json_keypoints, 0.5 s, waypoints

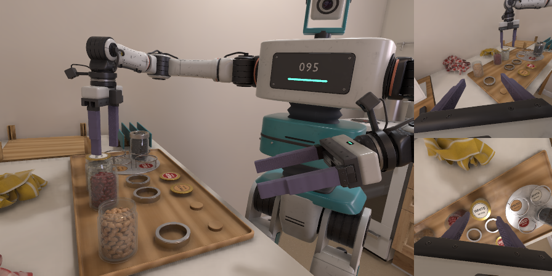R 462 -427 133, 0 0 -100, -88 -48 0, 78. L 436 41 174, 48 -81 -34, -86 -51 0, 104. Base. Camera 854 227 348, -77 -59 -24, -62 79 6
{"right": {"points": [461.9, -426.5, 253.0, 505.1, -403.4, 133.0, 418.7, -450.2, 133.1]}, "left": {"points": [379.3, 138.4, 215.4, 382.8, 9.8, 174.2, 490.0, 72.5, 174.6]}, "base": [0.0, 0.0, 0.000]}

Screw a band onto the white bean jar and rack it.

{"right": {"points": [386.7, -394.8, 218.9, 416.6, -349.9, 98.9, 357.0, -439.7, 98.9]}, "left": {"points": [379.0, 138.4, 215.5, 382.5, 9.7, 174.3, 489.7, 72.5, 174.8]}, "base": [-0.1, 0.1, 0.000]}
